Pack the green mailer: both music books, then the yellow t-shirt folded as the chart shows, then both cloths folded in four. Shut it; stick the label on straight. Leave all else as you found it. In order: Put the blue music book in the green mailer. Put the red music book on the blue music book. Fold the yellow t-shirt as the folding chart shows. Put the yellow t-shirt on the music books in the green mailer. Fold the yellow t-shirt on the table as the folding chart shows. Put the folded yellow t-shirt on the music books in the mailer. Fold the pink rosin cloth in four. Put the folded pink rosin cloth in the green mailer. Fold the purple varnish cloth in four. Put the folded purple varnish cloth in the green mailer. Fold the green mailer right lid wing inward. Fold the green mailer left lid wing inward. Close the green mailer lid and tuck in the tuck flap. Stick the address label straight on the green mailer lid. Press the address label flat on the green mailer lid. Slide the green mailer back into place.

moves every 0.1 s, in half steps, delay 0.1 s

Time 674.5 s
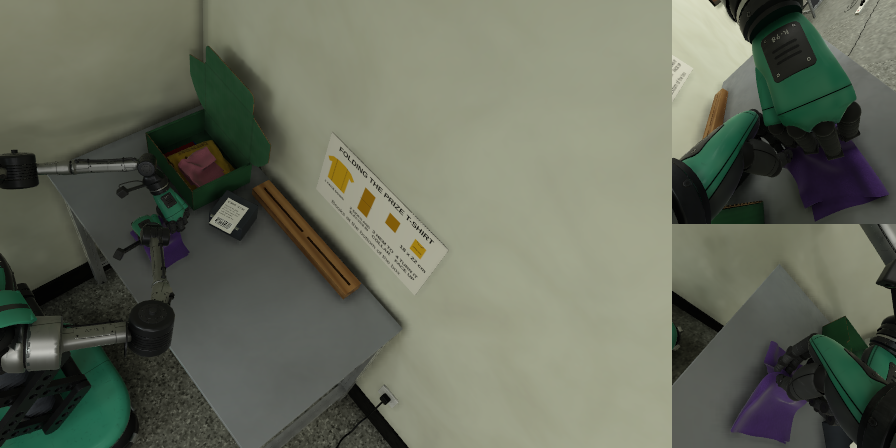C556 R427873458510599509440499580000t514543622i524556625m505558625r488552622l472554609e454795359 L443872472501600500427501568000t515457622i520442625m503444625r488449622l473447609e345823473

hold
hold
R498498499
R501488498e503488500 L500490500
R503476500 L502476501
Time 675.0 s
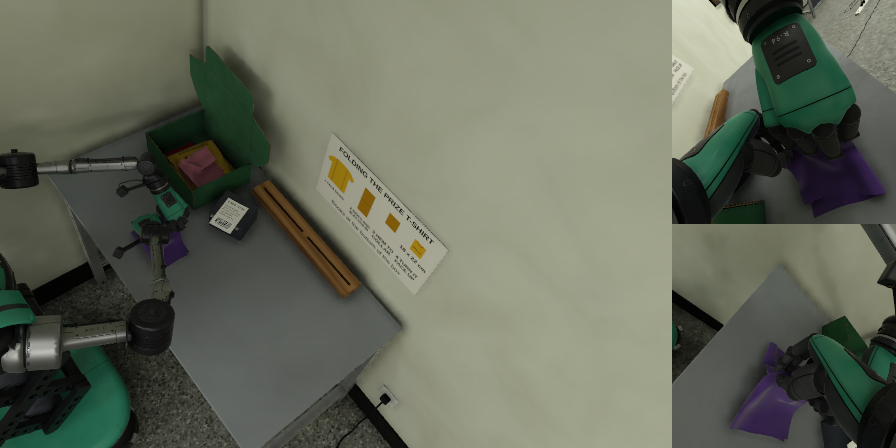C556 R427873458510599509440499580000t514543622i524556625m505558625r488552622l472554609e455794359 L443871472501600500427501568000t515457622i520442625m503444625r488449622l473447609e345823473

R503464503501500498500 L503462503503500500500
R503456503 L503456503
R505450504501500498500 L505450504501500498500
R505446504501500498500 L506446505501500498500
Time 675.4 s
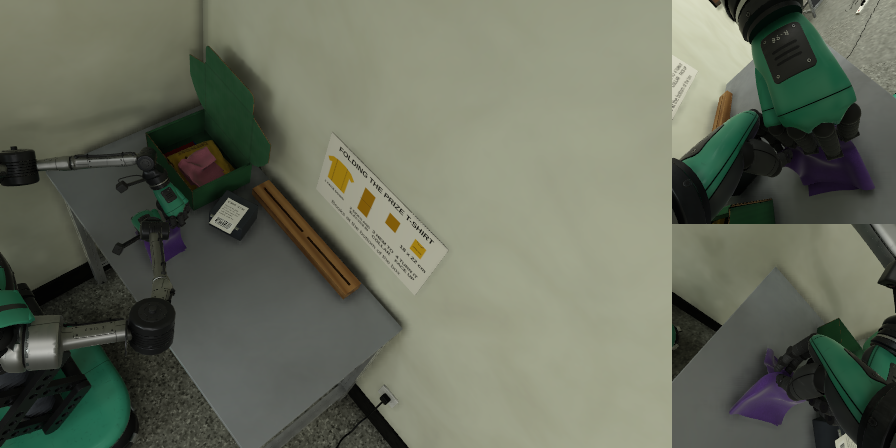C556 R427865459511599510440499580000t514543622i524556625m505558625r488552622l472554609e456790358 L443864473501600501427500568000t515457622i520442625m503444625r488449622l473447609e346820475

R506446505503500497500 L506446505503500497500
R508446506e503472497 L508448506
R511446512504500498500e502474501 L512446513504500498500
R517446517506500500500e501480498 L518444518506500500500
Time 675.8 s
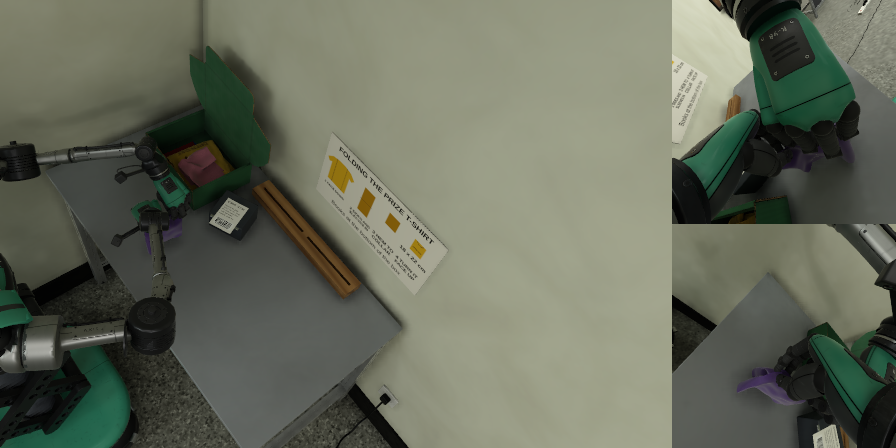C556 R429854460513599512440498580000t514543622i524556625m505558625r488552622l472554609e456785357 L445853474503600503427500568000t515457622i520442625m503444625r488449622l473447609e347816477

R523446522507500501500e500488503 L523446525507500501500
R526444528509498502500 L527444531507500501500
R528446532509498502500 L527448533510500501500
R527452533510498501500 L527452533510498501500
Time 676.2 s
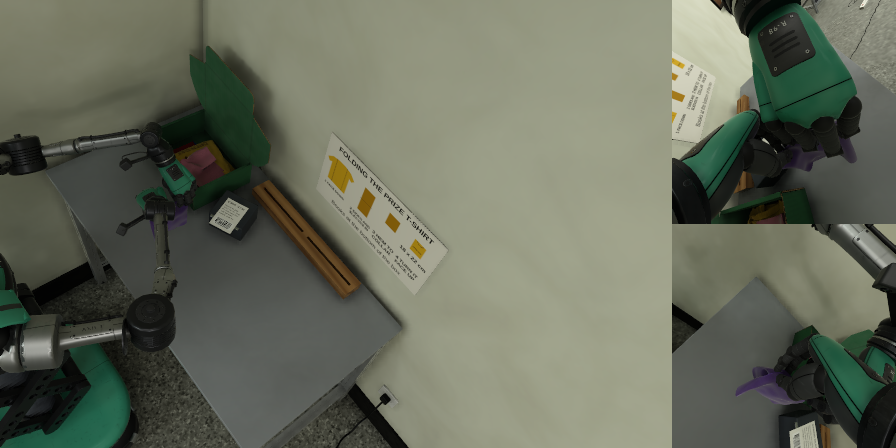C556 R434843465512598517439494579000t514543622i524556625m505558625r488552622l472554609e456783358 L450841480502600507427497568000t516457622i520442625m503444625r488449622l473447609e354807477

R524460534510498501500 L524460536512498502500
R521466534510498501500 L520464538510500501500
R517470538510498501500 L517470541510500501500
R513474543510498501500 L515474544509498502500
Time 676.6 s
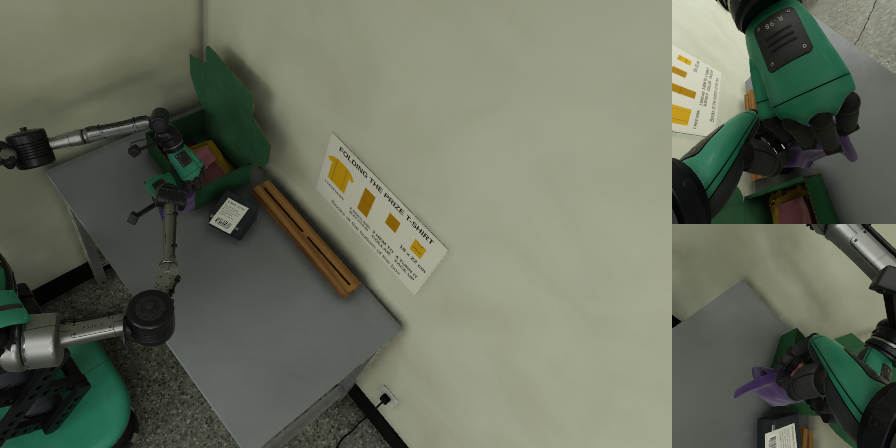C556 R439835473511597524438488578000t514543622i524556625m505558626r488552622l472554609e455784362 L454833488501599514426491567000t516457622i520442625m503444625r488449622l473447609e361798475

R512476544510498501500r500499499 L511476546510498503500
R510480543508498499500 L509478545509500502500
R507484535507500501500e489498528 L507484535507500501500
R502488525506500500500r500499500 L505488525506500500500
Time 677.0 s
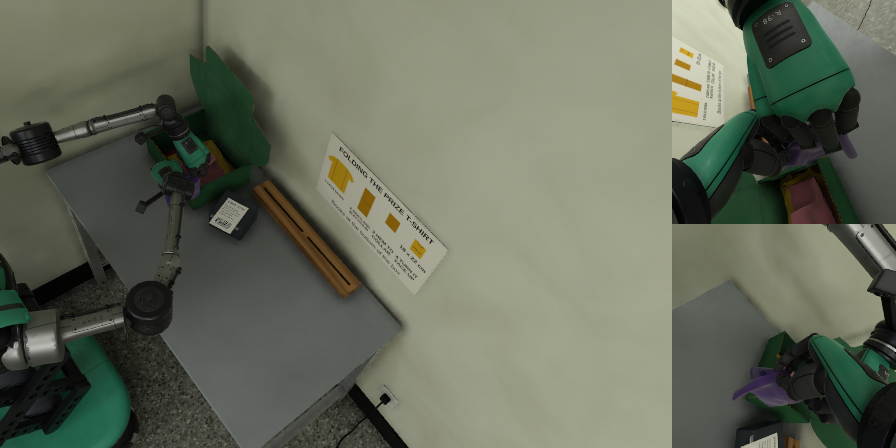C556 R441831482510595530437483576000t514543622i524556625m505558626r487552622l472554609e453785368 L456828497499598520426486566000t516457622i520442625m503444625r488449622l473447609e367788471

R501492514 L501494514
L500496506503500500500
hold
hold
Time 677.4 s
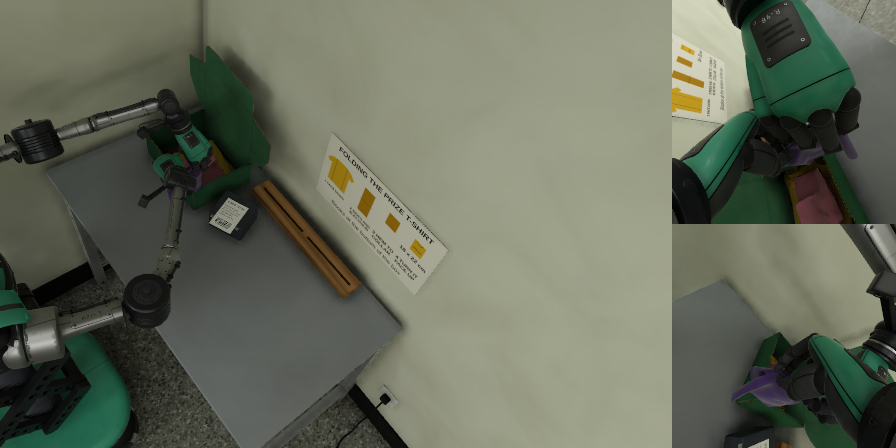C556 R441829485510594531437482576000t514543622i524556625m505558626r487552622l472554609e452784370 L457827500499598522426485566000t516457622i520442625m503444625r488449622l473447609e368786470

hold
hold
hold
hold
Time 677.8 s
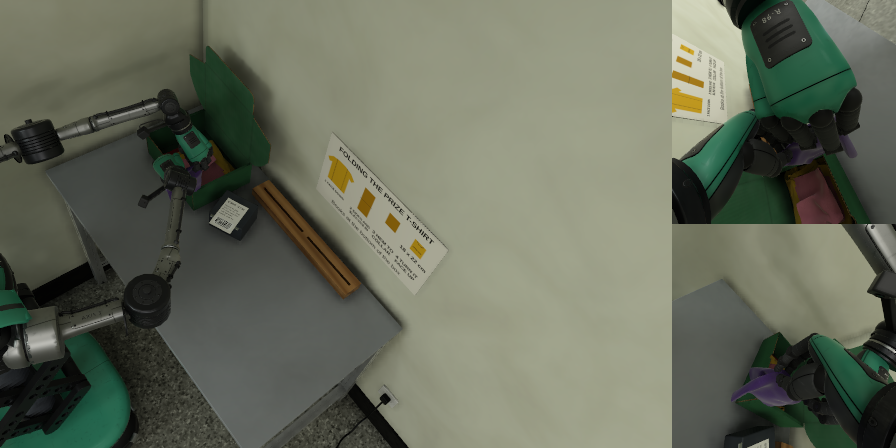C556 R441829485510594532437481576000t514543622i524556625m505558626r487552622l472554609e452784370 L457827500499597522426485566000t516457622i520442625m503444625r488449622l473447609e368786470

hold
hold
hold
hold
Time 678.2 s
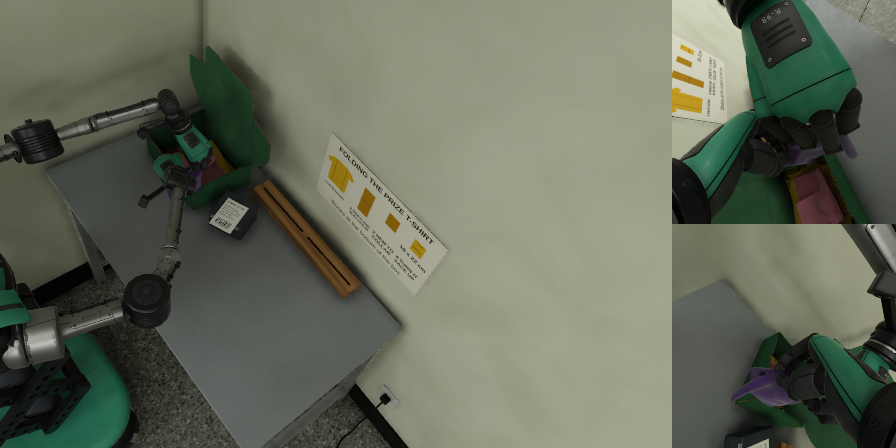C556 R441829485510594531437481576000t514543622i524556625m505558626r487552622l472554609e452784370 L457827500499597522426485566000t516457622i520442625m503444625r488449622l473447609e368786470

hold
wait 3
R496498499498502499500 L496500499497500497500
R492498501495502496500 L492500501495502493500
R486498501491504492500 L486502501492502488500
